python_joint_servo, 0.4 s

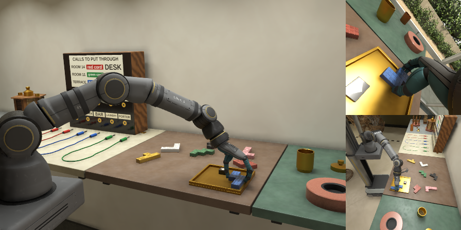R joints 47 62 -5 56 -36 45 75, 398 -512 889, -2 1 -100, -20 -98 0, 46, tips 13 12 104, 20 71 105, 6 71 105. Torso joints 575. Base. Camera -571 -601 1302, 93 28 -21, 29 -96 -3
arm.servo_j([0.813, 1.075, -0.094, 0.981, -0.625, 0.789, 1.306])
arm.gripper.move(0.046)
arm.move_thumb(0.013, 0.012, 0.104)
arm.move_index(0.020, 0.071, 0.105)
arm.move_middle(0.006, 0.071, 0.105)
torso.move(0.575)
base.move(0.000, 0.000, 0.000)

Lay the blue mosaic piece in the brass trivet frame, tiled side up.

arm.servo_j([0.812, 1.074, -0.094, 0.982, -0.625, 0.789, 1.307])
arm.gripper.move(0.044)
arm.move_thumb(0.013, 0.011, 0.104)
arm.move_index(0.020, 0.072, 0.105)
arm.move_middle(0.006, 0.072, 0.105)
